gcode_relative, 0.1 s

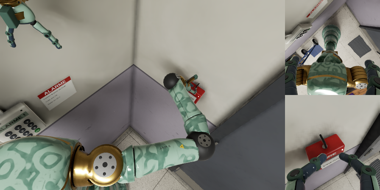R 360 -525 1387, 26 -76 -60, -94 -33 0, 16, tips 0 -13 96, 0 14 97. L 248 -14 1710, 0 0 -100, 0 -100 0, 83, tips 0 50 96, 0 -49 97. Camera -66 -221 1989, 54 -10 -84, -5 -100 8

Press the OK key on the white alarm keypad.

T1 G91 G1 X-1.3 Y2.1 Z1.1 A0.0 B0.0 C0.0 S15.7
